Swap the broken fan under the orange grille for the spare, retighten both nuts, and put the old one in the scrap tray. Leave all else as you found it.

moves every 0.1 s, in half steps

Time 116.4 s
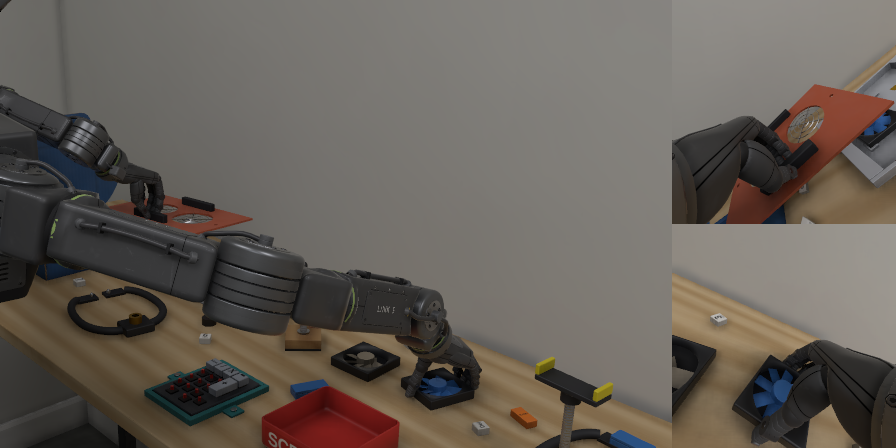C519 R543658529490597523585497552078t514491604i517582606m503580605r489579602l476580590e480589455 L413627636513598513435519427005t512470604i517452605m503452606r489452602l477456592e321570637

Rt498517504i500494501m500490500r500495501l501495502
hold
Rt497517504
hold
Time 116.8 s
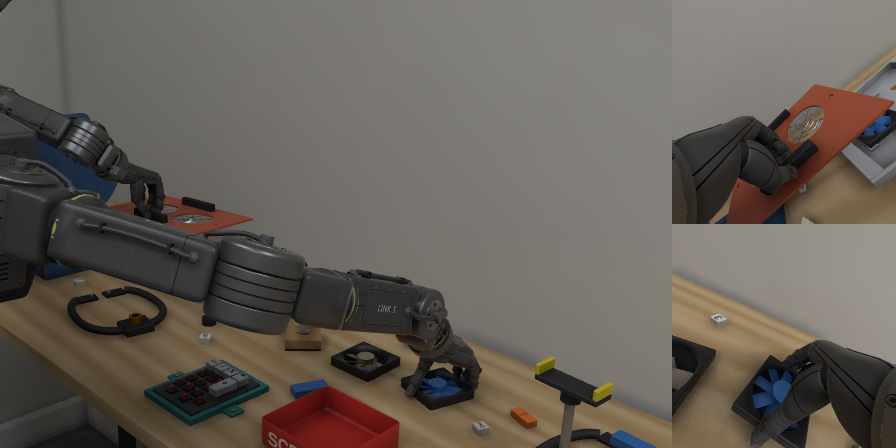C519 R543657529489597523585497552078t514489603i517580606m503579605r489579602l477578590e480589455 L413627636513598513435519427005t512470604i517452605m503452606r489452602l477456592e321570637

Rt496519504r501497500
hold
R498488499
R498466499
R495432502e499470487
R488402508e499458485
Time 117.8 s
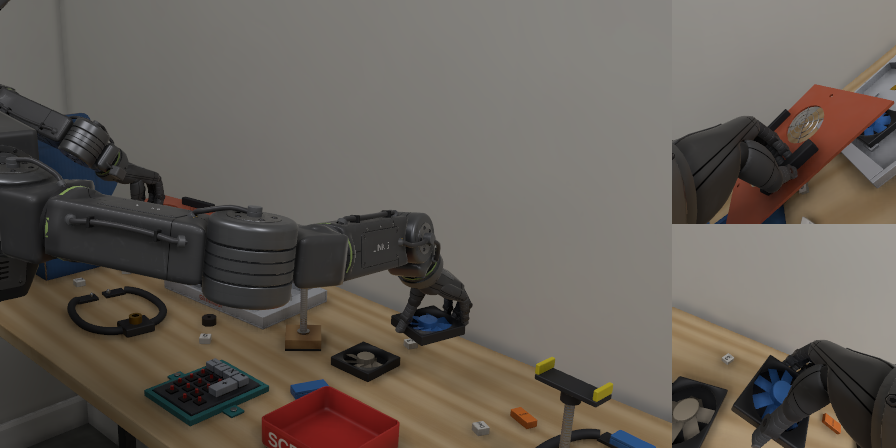C519 R537631535489597522584497554078t513489603i517580606m503579605r490579602l477578591e480580451 L413627636513598513435519427005t512470604i517452605m503452606r489452602l477456592e321569637

R437406566500490500500
R428422578500490500500
R418444587500488500500e513476539
R414464594500488500500e515478546
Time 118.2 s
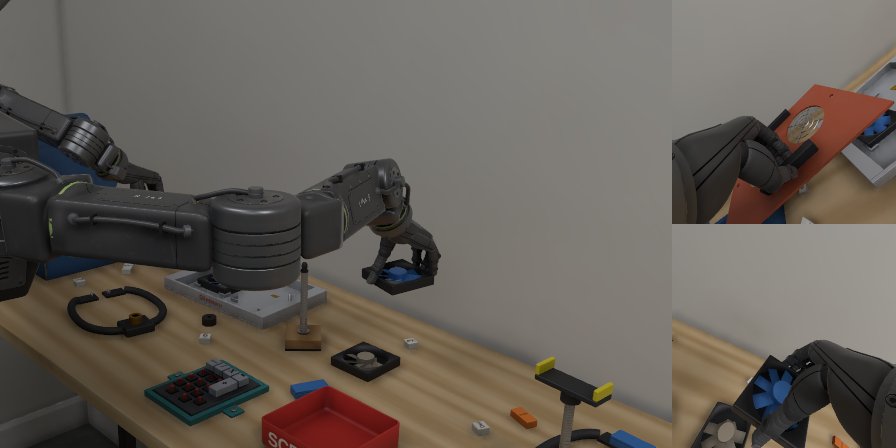C519 R525619549488597521581497559078t513489603i517580606m503579605r490579602l477578591e481575455 L413627636513598513435519427005t512470604i517452605m503452606r489452602l477456592e321569637

R409480594500488500500e516482555
R409490596500488500500t496518504m501491500l500497501e517490564
R409496596500486500500e516492572
R408498598500486500500e514496576
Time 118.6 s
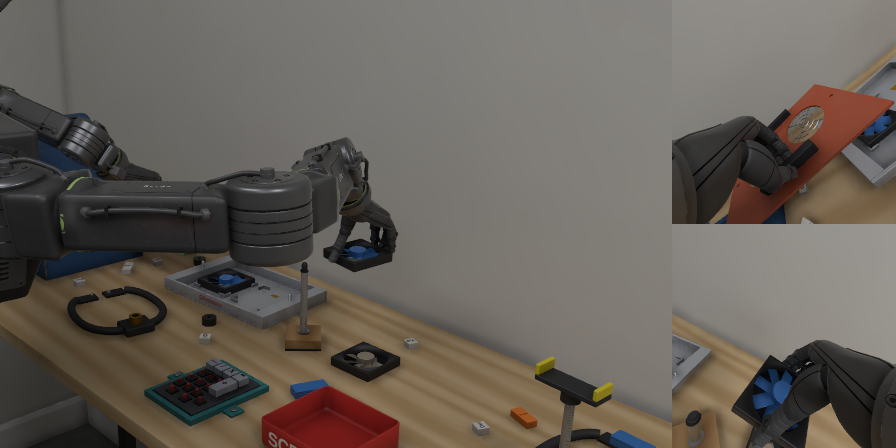C519 R512617563487597520577497564078t512489603i517580606m503579605r490579602l476578591e484573465 L413627636513598513435519427005t512470604i517452605m503452606r489452602l477456592e321570637

R409498596502486501500e511494579
R409498596502488501500e508496586
R409502596502488501500e504498591
R409506596500488500500e500498598
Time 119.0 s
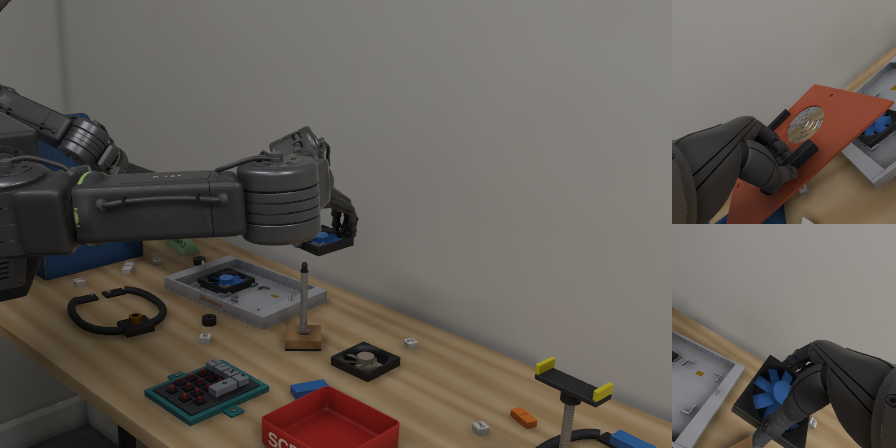C519 R495617582485597519571497570078t512489603i517580606m504579605r490579602l476578591e485572479 L413627636513598513435519427005t512470604i517452605m503452606r489452602l477456592e321570637

R409516594500488500500e494502600
R412530591500488500500
R419550585502488501500
R427572575502490501500
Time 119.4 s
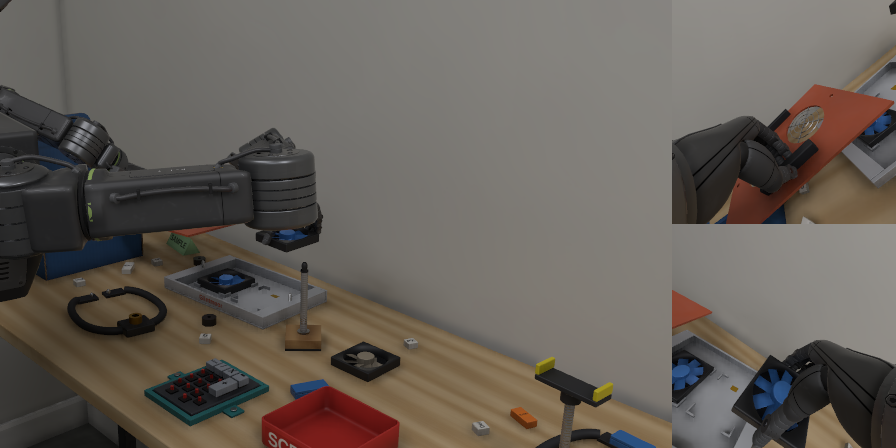C519 R480624598484597518566497575078t512489603i517580606m504579605r490579602l476578591e484573495 L413627636513598513435519427005t512470604i517452605m503452606r489452602l477456592e321570637

R438590564502492501500
R445600554500492500500e478556571
R457600541e478554560
R471592527e481552540
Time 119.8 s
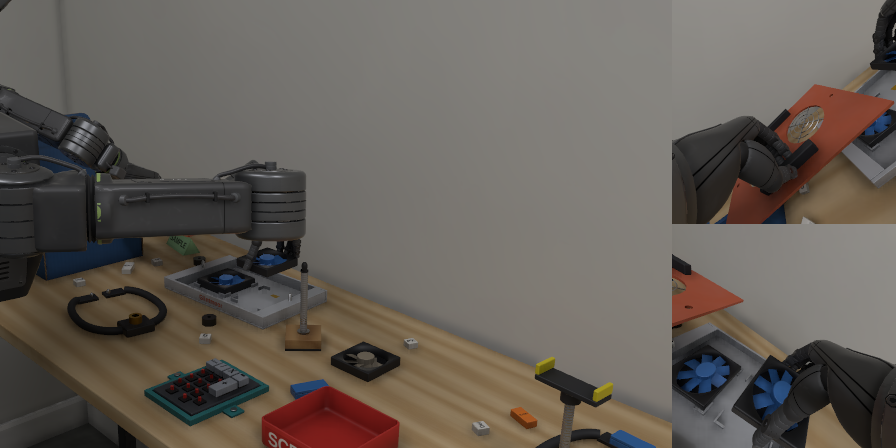C519 R471640608483597517563498578078t512489603i517580606m504579605r490579602l476578591e480582508 L413627636513598513435519427005t512470604i517452605m503452606r489452602l477456592e321570637

R484580513503498499500t498518504i500497500r500497500e486546527
R494564504e490538515
R499544497e493528506
R499522497
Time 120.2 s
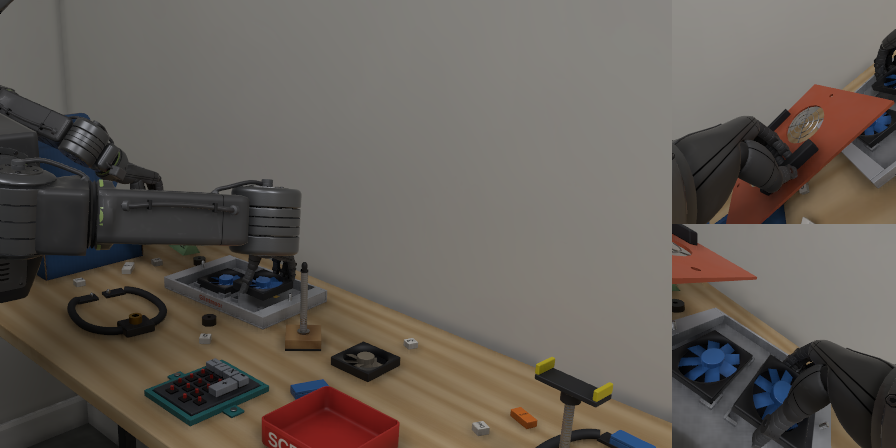C519 R470651609483597517562497578078t513489603i517580606m504579605r489579602l476578591e478589511 L413627636513598513435519427005t512470604i517452605m503452606r489452602l477456592e321570637

hold
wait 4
R501498496
R502496494
hold
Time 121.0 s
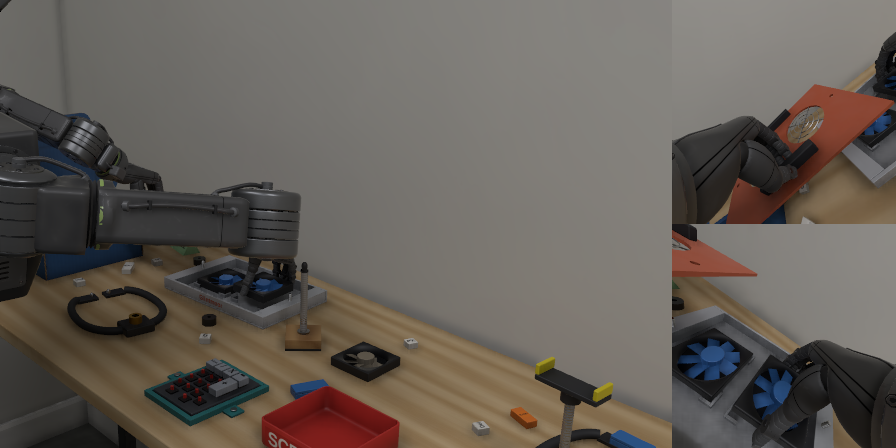C519 R470651609483597518562497578078t513489603i517580606m504579605r489579602l476578591e478590511 L413627636513598513435519427005t512470604i517452605m503452606r489452602l477456592e321570637

hold
hold
R500506500497500497500 Lt501465480i499525486
R499512502493500495500
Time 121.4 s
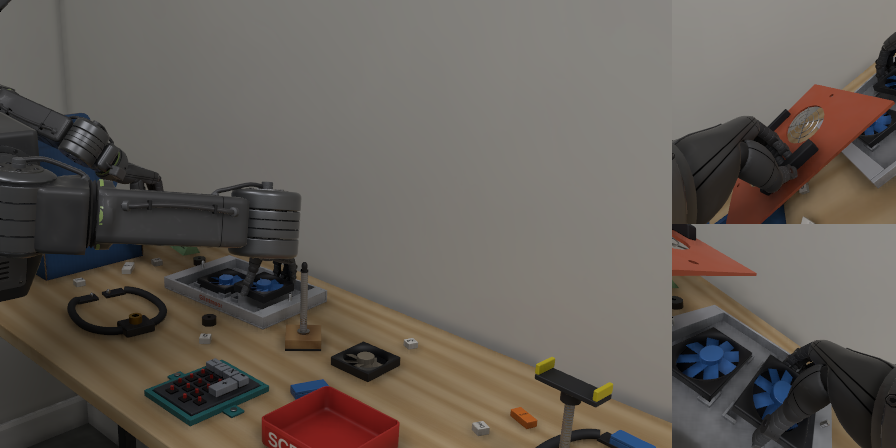C519 R470651609483597517562497578078t513489603i517580606m504579605r489579602l476578591e478590511 L413627636513598513435519427005t512470604i517452605m503452606r489452602l477456592e321570637

R499516502493500495500
R500512500
R501508498
R499506497
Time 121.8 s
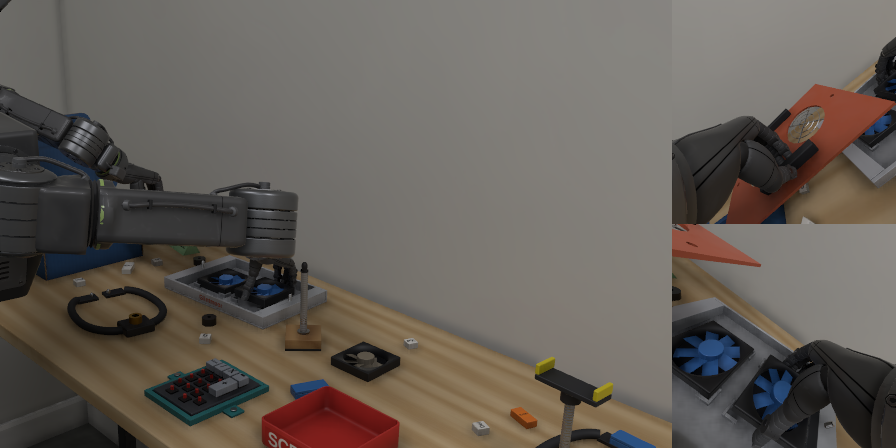C519 R470654609485598514562498578078t513489603i517580606m504579605r489579602l476578591e477590513 L413627636513598513435519427005t512471604i517452605m503452606r489452602l477456592e321570637

R499508497
R499508497
R499510497
R499510497
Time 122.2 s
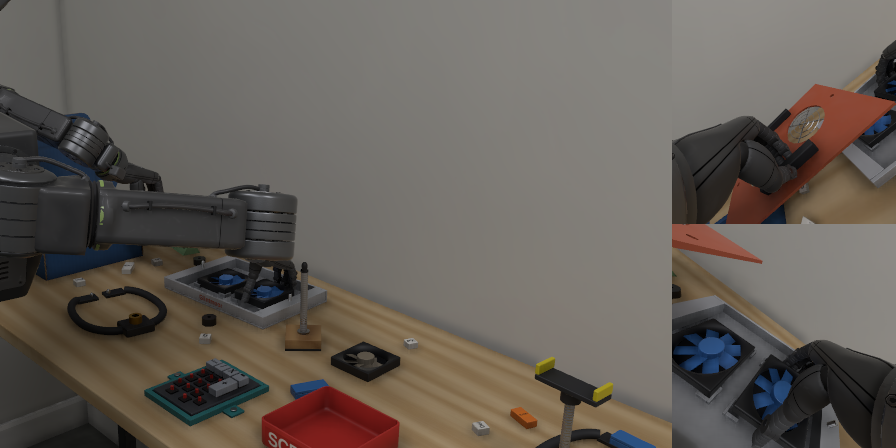C519 R470655609486598515562498578078t513489603i517580606m504579605r489579602l476578591e477591513 L413627636513598513435519427005t512471604i517452605m503452606r489452602l477456592e321570637

hold
hold
hold
R499500497
R500494496
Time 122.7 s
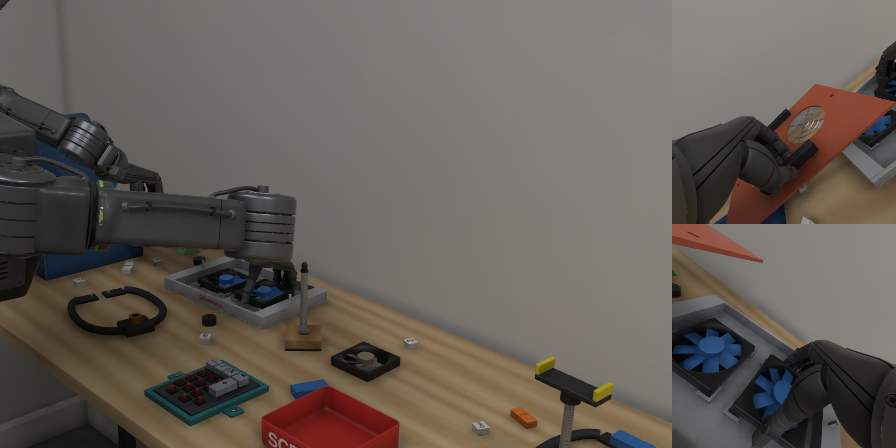C519 R470655609486598515562497578078t513489603i517580606m504579605r489579602l476578591e477592513 L413627636513598513435519427005t512471604i517452605m503452606r489452602l477456592e321570637

R501492496497500501500
R501490496t498517504i500496501r500496500l502497501
hold
R499496497
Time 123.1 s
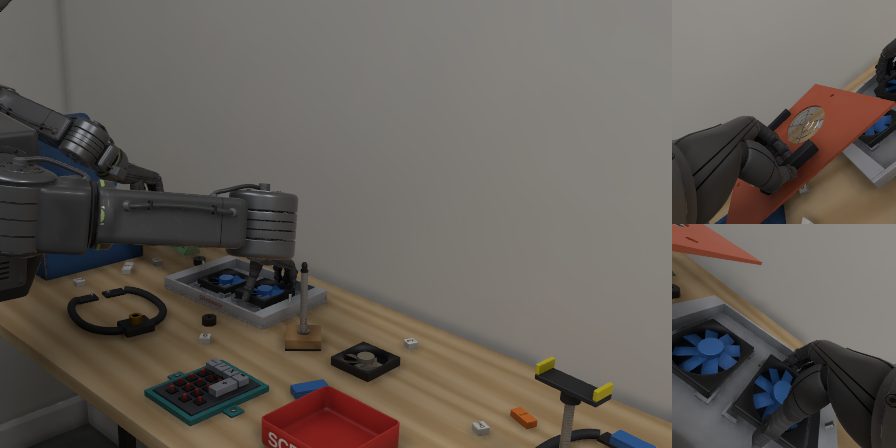C519 R471654609486598514562498578078t513489603i517580606m504579605r489578602l477578591e477591513 L413627637513598513435519427005t512471604i517452605m503452606r489452602l477456592e321570637

R499502497500498500500l500499500
R498506499500496500500
R499506497500500500500l500497501
R498504495500504500500
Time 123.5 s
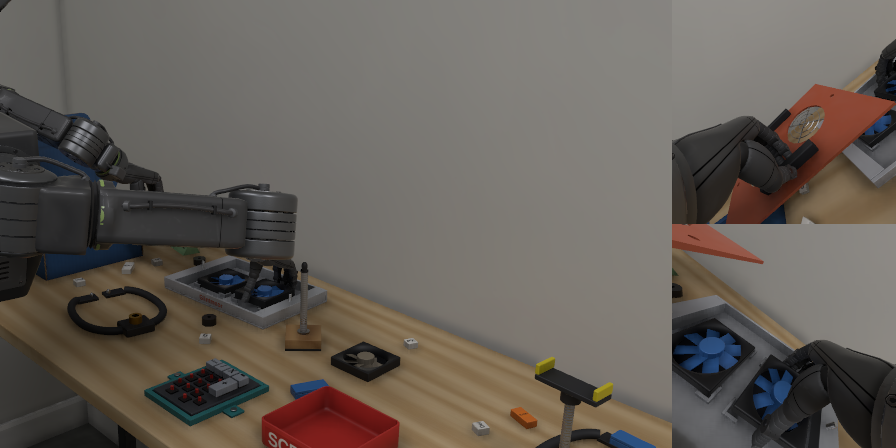C519 R470655609486598514561498579079t513488603i517580606m504579605r489578602l477578590e477591513 L413627636513598513435519427005t512471604i517452605m503452606r489452602l477456592e321570637

R498504493500502500500
R501504496502498501500
R503500497502498501500
R503500499500504500500
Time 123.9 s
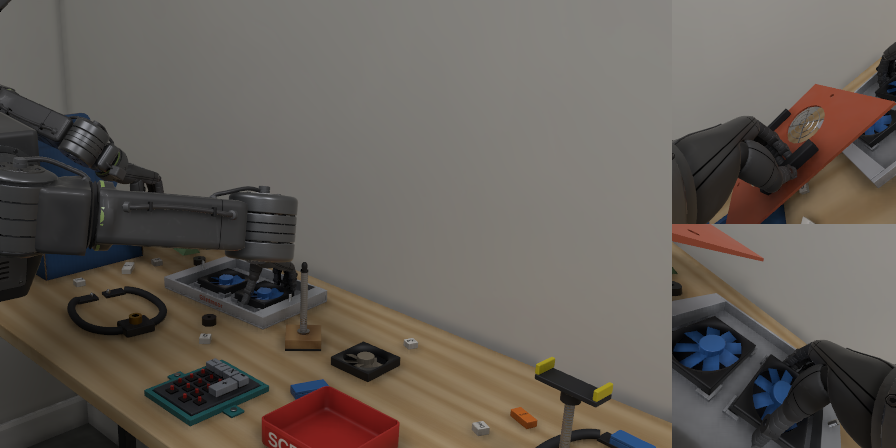C519 R470656609485598514561498579078t513489603i517580606m504579605r489578602l477578591e477592513 L413627637513598513435519427005t512471604i517452605m503452606r489452602l477456592e321570637

R501502498500504500500
R499504497501500498500
hold
hold
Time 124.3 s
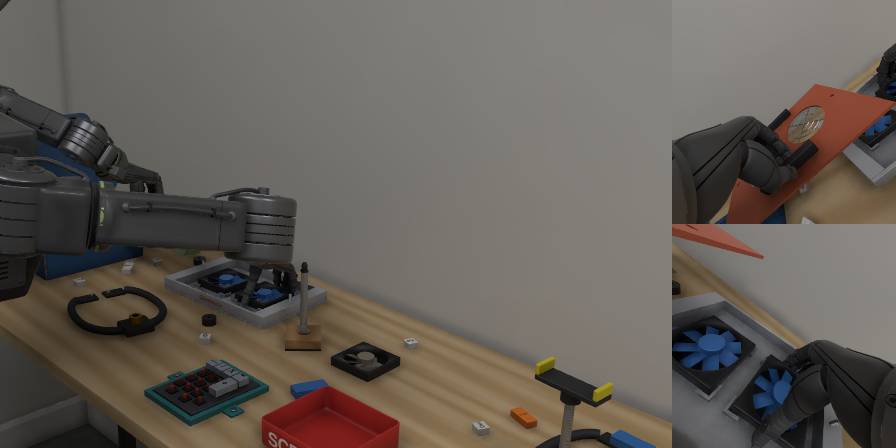C519 R470656609486598514562497579079t513488603i517580606m504578605r489578602l477578591e477592513 L413627636513598513435519427005t512471604i517452605m503452606r489452602l477456592e321570637

R499500497500500500500
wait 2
R501500498500502500500t498508503i500498501m500496500r500498500l500499501
Rt501500500i501500500m500499500r501500500l501500500 L499498497500502500500
Rt500499500i500501500m500501500r500501500l500501500 Le498510499
Rt500499500i500502500m500502500r500502500l500502499e499496502 L499498497500500500500
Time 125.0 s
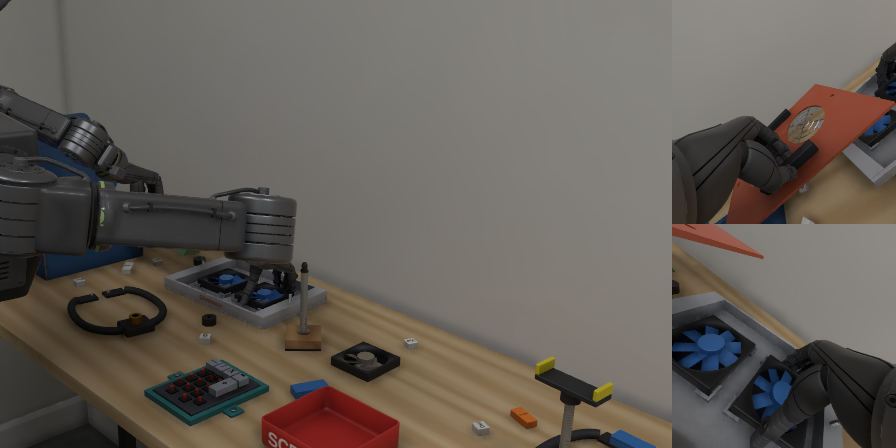C519 R470657609486598514562498578081t514486602i518580607m504579605r490579602l477578591e477593513 L413627636513598513434518427005t512471604i517452605m503452606r489452602l477456592e321570637

Rt499499500i500503500m500503500r500503500l500503499
R499494497500502500500t499498499i500502499m500504500r500504500l500503499 L501496498502502501500
R499476497t499493496i500509496m500515498r500512499l499509496 L501498498502500501500
R503450497t500495497i500511496m500516497r500513497l499513493
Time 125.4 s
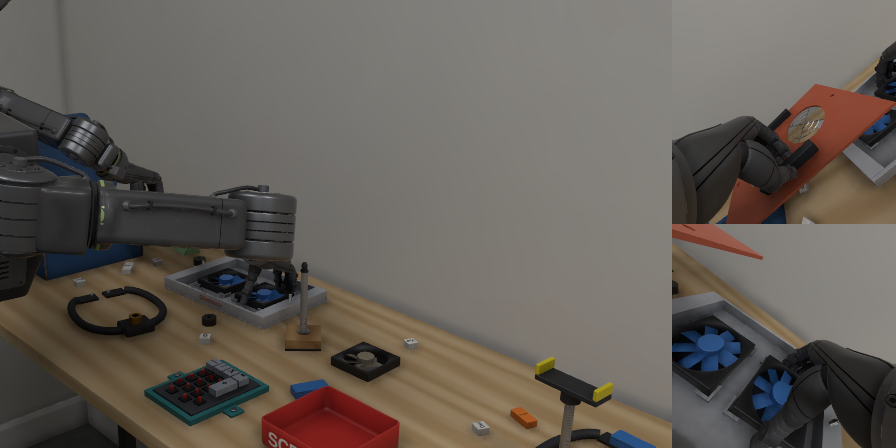C519 R470656609486598514563498578081t513483601i518584605m504585605r489585602l477582589e477591513 L413627637513598513434518427005t512471604i517452605m503452606r489452602l477456592e321570637

R521424491504498501500t500499499i500509496m500511497r500511497
R544408485508496501500t500503501i500505498e522452465 L500496496501502498500
R570404479513494500500l500503497e525454452 L500496496501500498500
R586410475517494500500t501502501e524456447 L502498494
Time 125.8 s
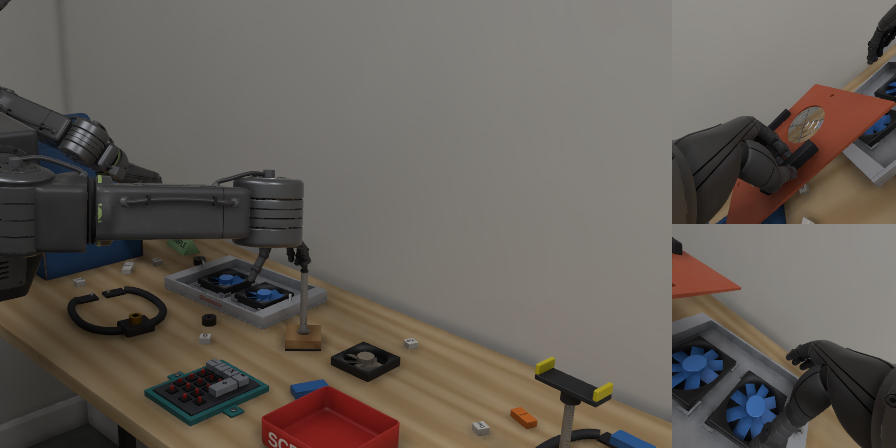C519 R477642608486597517562495579081t513483600i518594601m504596602r489595599l476591583e480584508 L413627636513598513434518427005t512471604i517452605m503452606r489452602l477456592e321571637

R592418472517494500500l500502498 L517502483
R589426474517494500500t499500500l499503498 L536508467
R572438478515496501500t499500500 L560514448503500499500
R556456482511498500500 L577522433
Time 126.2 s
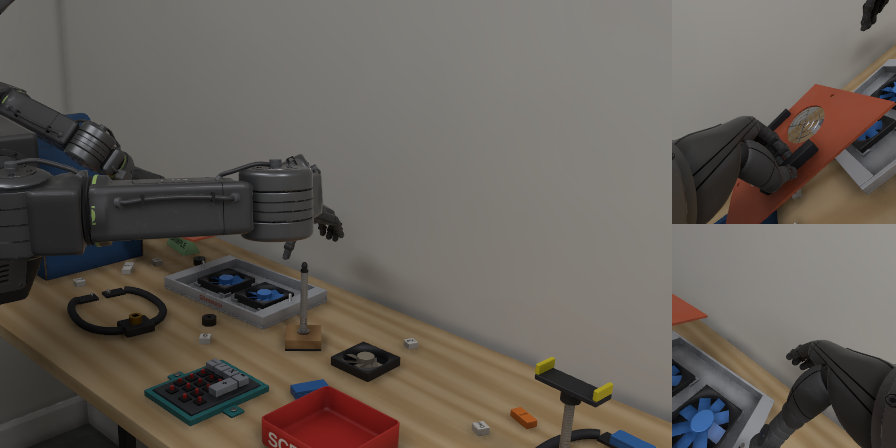C519 R491629604485595526559488580081t513484601i518595601m504596602r489595599l476593582e483579499 L418629632513598513435519427005t512471604i517452605m503452606r489452602l477456592e329570639

R532474489l500500499 L589526422504502500500e657478510
Rl500499500 L593528417e663484497
L594526415503502499500e663490482
L594526415503502497500e658486467
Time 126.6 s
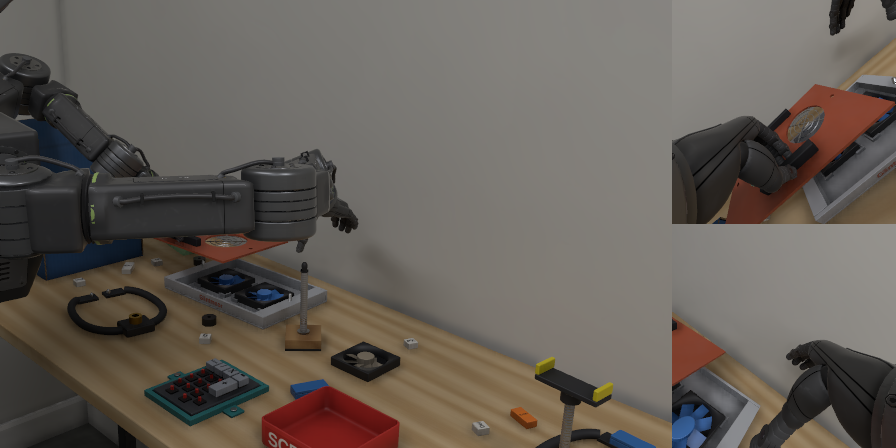C519 R496626603485595528559486580081t513484600i518595601m504596602r489595599l476593582e484578497 L433634620513598515434520428005t512471604i517452605m503452606r489452602l477456592e356567639

L588524420e651474450
L581524426503502497500e641466437
R499498497 L565518441e610466441
L548512456503500499500e581472449
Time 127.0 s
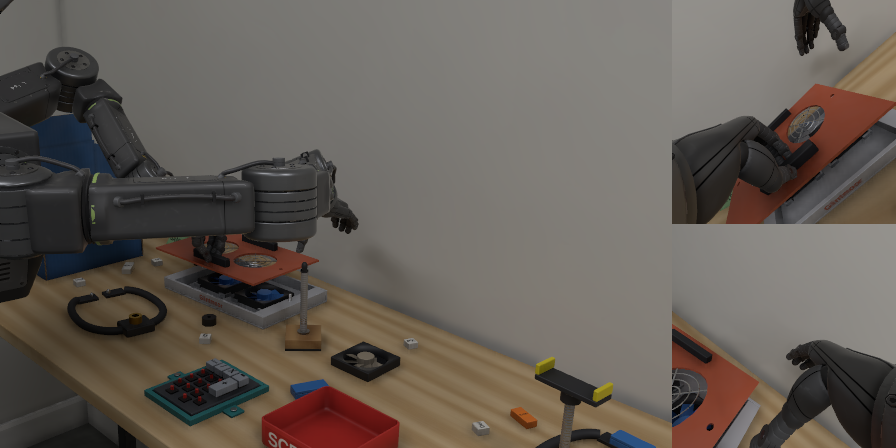C519 R496626603485595528559486580081t513484600i518595601m504596602r489595599l476593582e484578497 L448638607514598516434522428005t512471604i517452605m503452606r489452602l477456592e380562630

L527504474e550482463
hold
L501498496
hold
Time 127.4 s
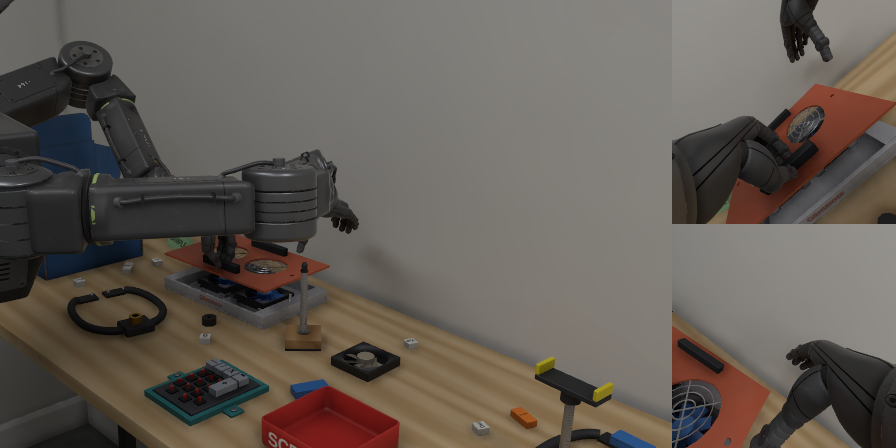C519 R496626603485595528559486580081t513484600i518595601m504596602r489595599l476593582e484578497 L452639604514597517434522428005t512471604i517452605m503452606r489452602l477456592e386559625

hold
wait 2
R496498499 L497498501
R494500500
hold
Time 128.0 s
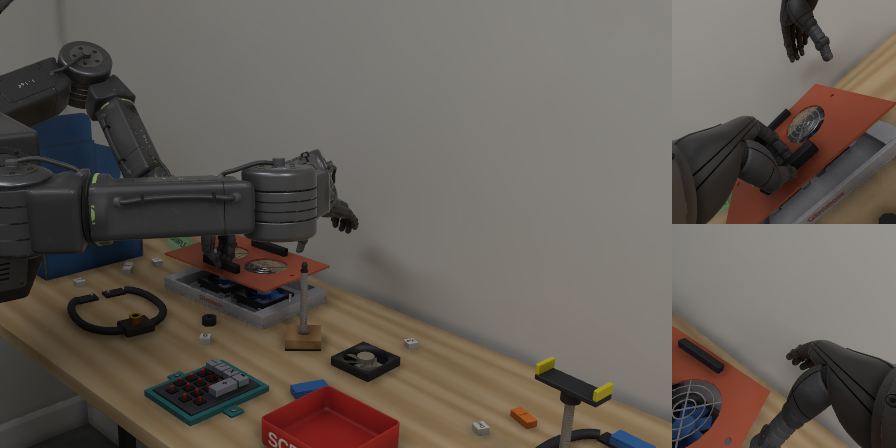C519 R496626603485595528559486580081t513484600i518595601m504596602r489595599l476593582e484578497 L452639604514598517434522428005t512471604i517452605m503452606r489452602l477456592e386560626

L497498501
R498498499 Lt503465480
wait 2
Rm500499500l501499501
Rt500502501i501498501r500493502
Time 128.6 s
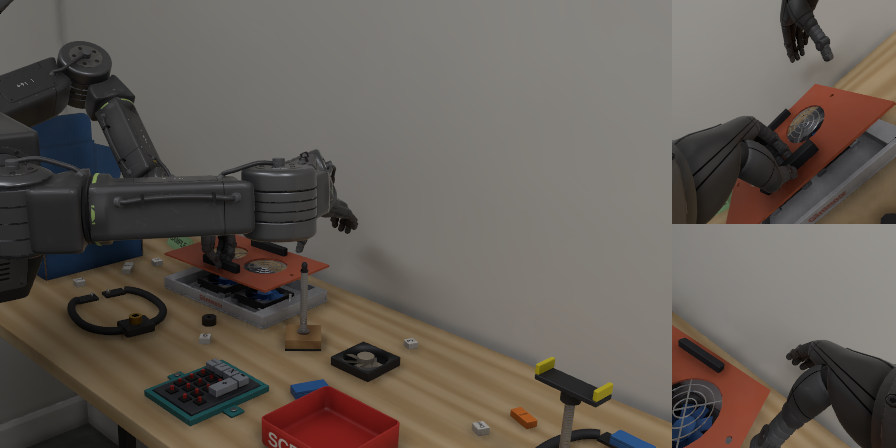C519 R495626603485595528559486580081t513484600i518595601m504596602r489595599l476593582e484578497 L452639604514598517434522428005t512471604i517452605m503452606r489452602l477456592e386560626

Rt500503502i501496502m501497502r500470501l501486506
Rt500505502i502495502m501496502r501445481l504454501
Ri501496502m501495503r502448460l505443480
Rt500503501i501498501r503470461l504459464
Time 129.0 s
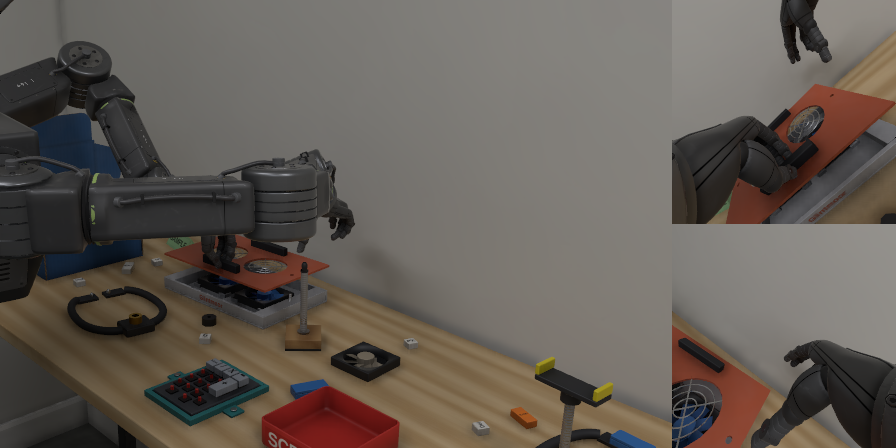C519 R495626603485595528559486580081t513487602i519590603m505592604r489550592l478561588e484578497 L452639604514598517434522428005t512471604i517452605m503452606r489452602l477456592e386560626

Rl503484467
Rl501498485
Rr500500495l501500495
R496500500t500508501i500494501m500497499l500500498
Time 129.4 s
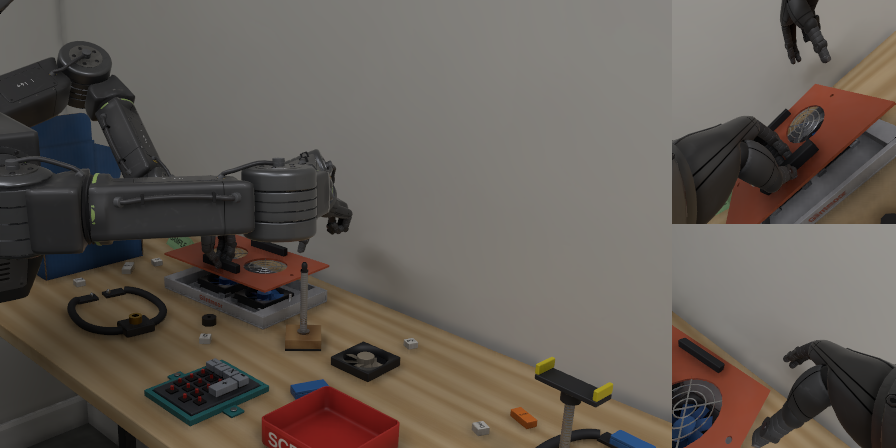C519 R495626603485595528559486580081t513489603i520589604m505590606r492533560l482532552e484578497 L452639604514598517434522428005t512471604i517452605m503452606r489452602l477456592e386560626

R482504515499500502500t500514501i500488501m500492499
R467510532499502502500t500516501i500485501m500489500r500500498
R445516554497504503500t500514500i500487500m500487500
R434522569495506502500t500514500i500488500m500487500
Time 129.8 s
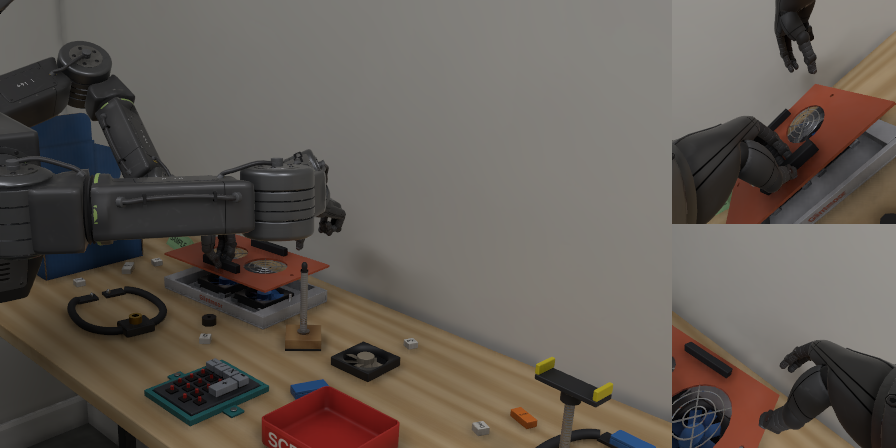C519 R491628608484595528560487579058t513506604i520574605m505578605r492533556l482532550e482579502 L452639604514598517434522428005t512471604i517452605m503452606r489452602l477456592e386560626

R426524577494508504500t500512500i500488500m500488500e466512590
R427524575496508505500t500507500i500495500m500488500e462510590
R438518562497506503500t500504500i500495500m500495500
R453514544497504501500m500495500
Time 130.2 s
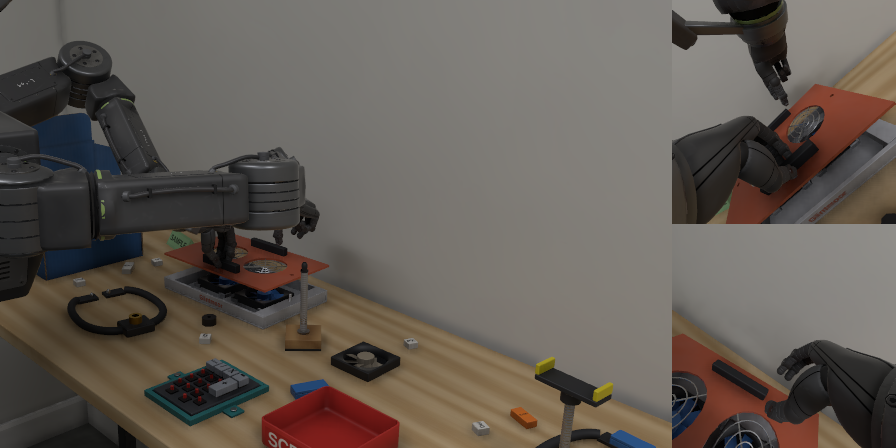C519 R479632620482595525563491577035t513516604i520564605m505564605r492533555l482532550e477581516 L451639604514598517434522428005t512471604i517452605m503452606r489452602l477456592e386559626

R474508524t500502500m500499500
R488504510500502500500t500507499i500496499m500496499r500501498l500501498 L499498497
R496500500t500501500i500499500m500499500r500501500l500501500
Rt500498500i500501500r500500501
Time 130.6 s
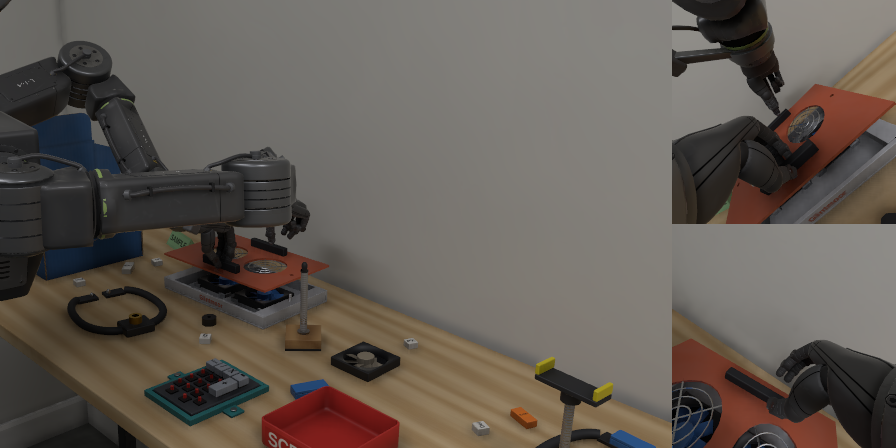C519 R476633624482595525564492576028t513520604i520560605m505562605r492534554l482533549e474582520 L451639604514598517434522428005t512471604i517452605m503452606r489452602l477456592e386559626

Rl500500501
Ri500501500
hold
R501506498t500501500
R503522499t500506500i500497500m500497500r500500499l501500499
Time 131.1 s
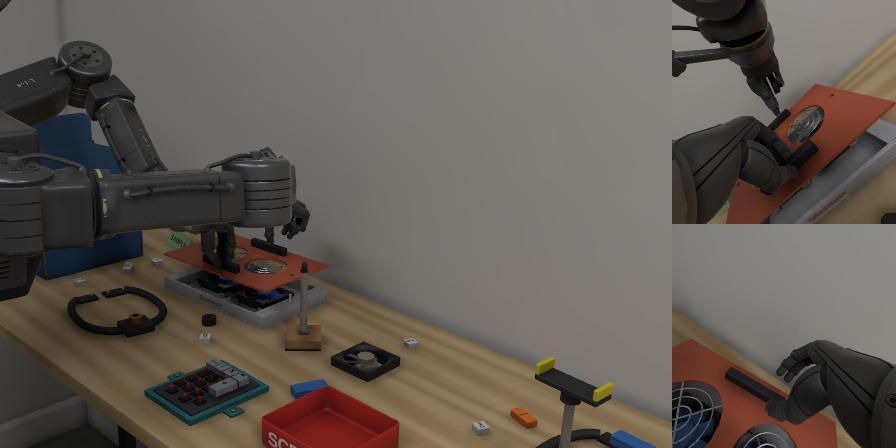C519 R476633624483595525564492576032t513517604i520562605m505562605r492534556l482533550e475582520 L451639604514598517434522428005t512471604i517452605m503452606r489452602l477456592e386559626

R503534499t500502500i500498500m500498500l501500500
R501538498t500503500
R499530497t501508498i500496499m500496499r500500498l500500499
Rt500501500i500499500m500499500r500500501l500499500
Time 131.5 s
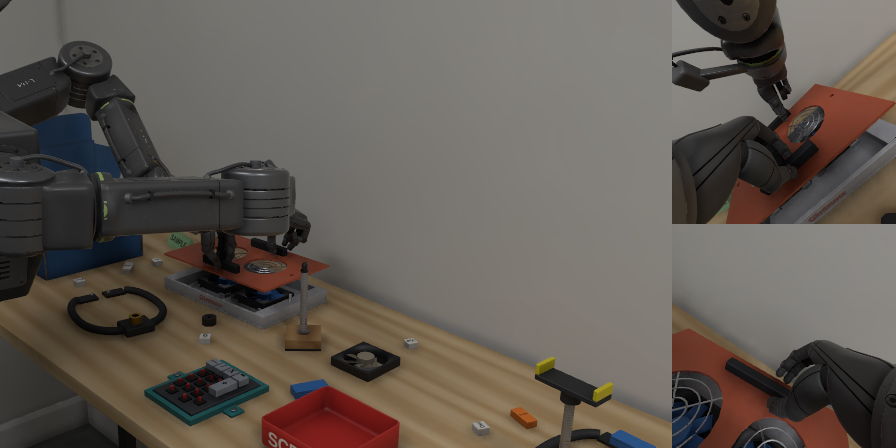C519 R477639624482595525564492576027t513521604i520560605m505560605r492534555l482533550e474585520 L451639604514598517434522428005t512471604i517452605m503452606r489452602l477456592e386559626

Rt500498500r500500501
Rt499495501l500500501
hold
hold
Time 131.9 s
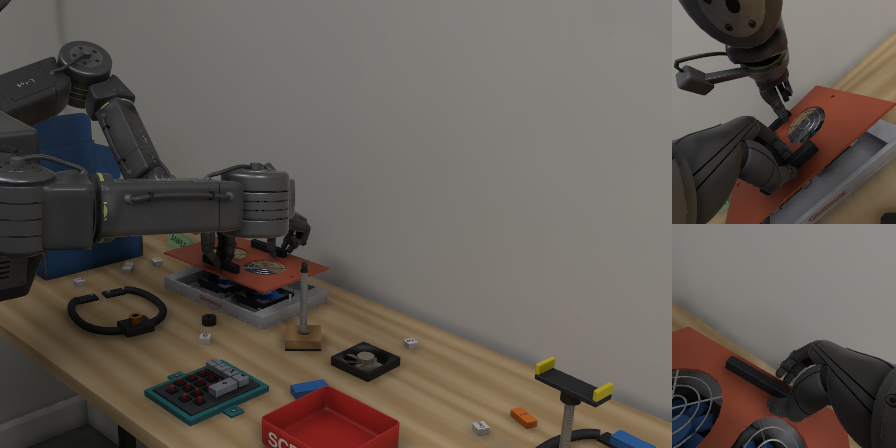C519 R477640624483595525564492576026t513520604i520558605m505559605r492534556l482533550e474586521 L451639604514598517434522428005t512471604i517452605m503452606r489452602l477456592e386559626

Rt500504500i500496500m500496500
hold
Rt500505500i500495500m500495500
Rt500504500i500495500m501495500
Ri500495500m501495500
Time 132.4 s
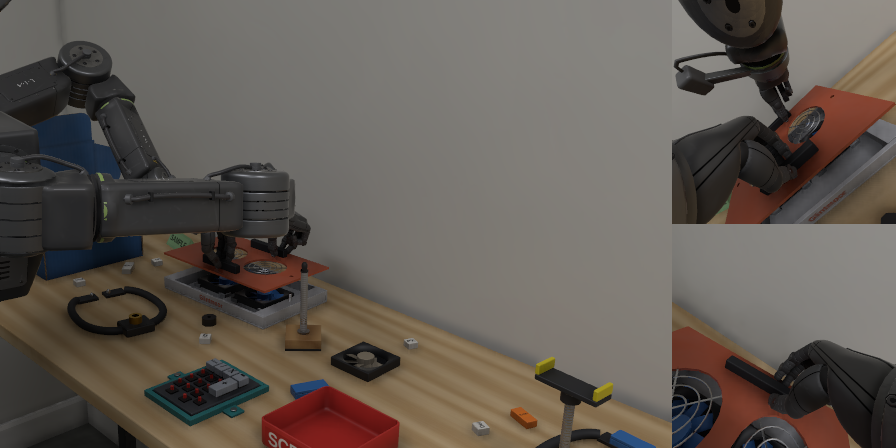C519 R477640624483595525564492576016t513525604i520553605m505553605r492534556l482533550e474586521 L451639604514598517434522428005t512470604i517452605m503452606r489452602l477456592e386559626

Rt500503500i500495500m500495500
Rt500504500i500495500m500495500
Rt500499500i500495500m500495500
Rt500503499i500498499m500499499
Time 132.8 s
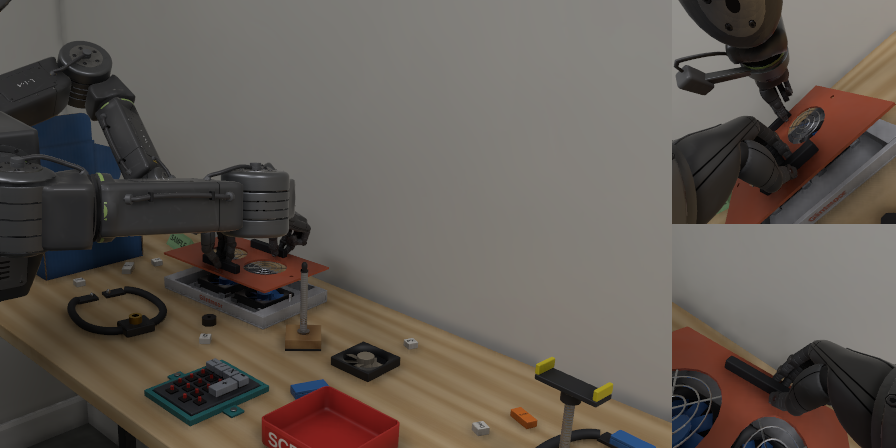C519 R477640624483595525564492576010t513527605i520549606m505549606r492534556l482533550e474586520 L451639604514598517434522428005t512471604i517452605m503452606r489452602l477456592e386559626

Rt501511496i499495497m499496497r500500498l500500498
Rt502520493i498492497m499493496
Rt502521492i498491496m499491496r500500497l501500498
Rl501500498
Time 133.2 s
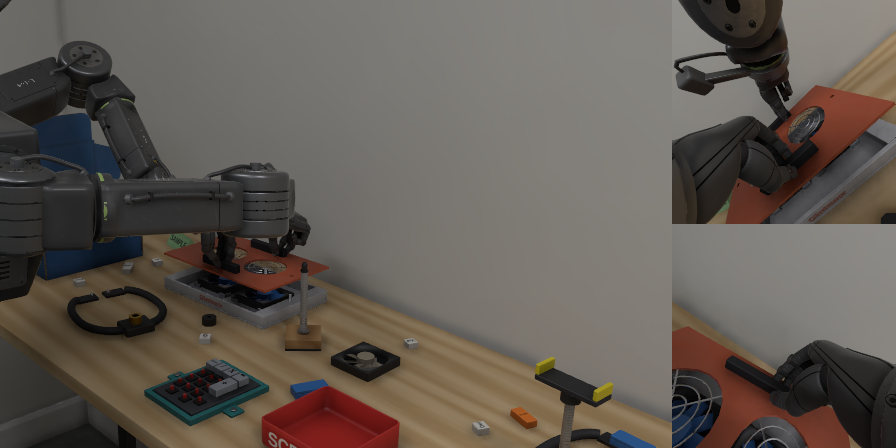C519 R477640624483595525564492576007t513528604i520548605m505548605r492534553l482533548e474586521 L451639604514598517434522428005t512471604i517452605m503452606r489452602l477456592e386559626

Ri498490496r500500498
Rr500500498l500500498
Rr500500498l500500498
hold
Rr500500498l500500498
R499502497 L499502497
R499510497 L497510497503500499500
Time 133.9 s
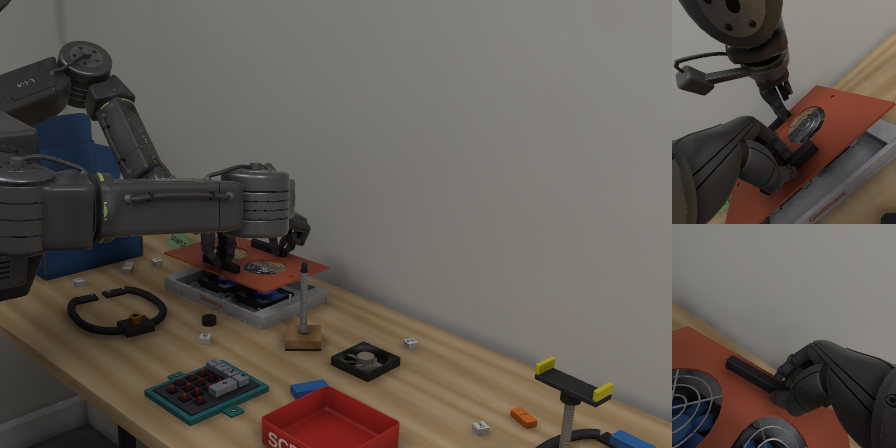C519 R477640624483595525564492576007t513529604i520548605m505548605r492533550l482533545e474586520 L451639604514598517434522428005t512470604i517452605m503452606r489452602l477456592e386560626

R497516497501500498500r500501498l500501499 L497518497
R498520495 L497520497501502496500
R498520495 L497522497
R498520495503502499500 L495522496
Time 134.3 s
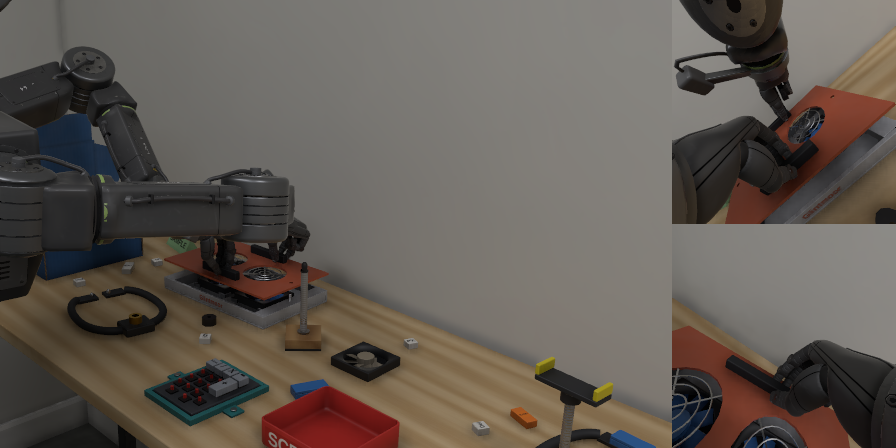C519 R477643624483595525564491576007t513529604i520548605m505548605r492534548l482534544e474588520 L451643604516597517433523429005t512470604i517452605m503452606r489452602l477456592e387562626

R497516497 L497516497
Rr499501499l500501499 L497510497503500499500
hold
hold
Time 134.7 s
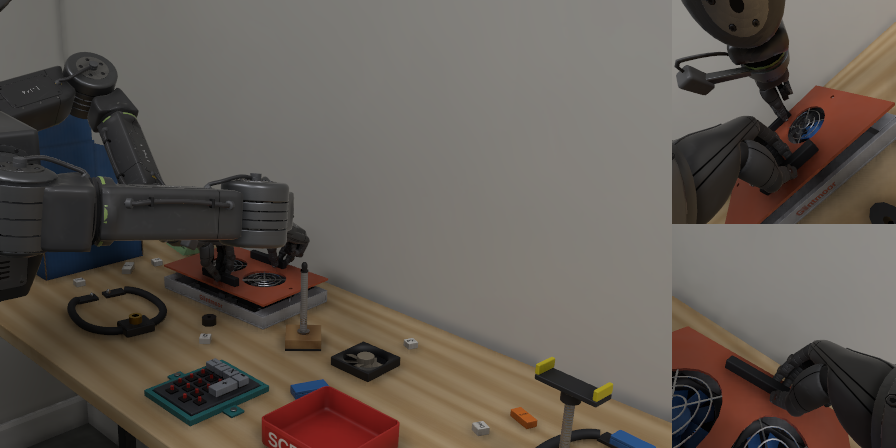C519 R476646623484595526565490576007t513528604i520548605m505548605r491535547l482535543e474589520 L451645604516597518434524429005t512470604i517452605m503452606r489452602l477456592e388564626

hold
hold
R499502497 L499502497
R499508497 L499506497
R499512497498500499500 L499510497
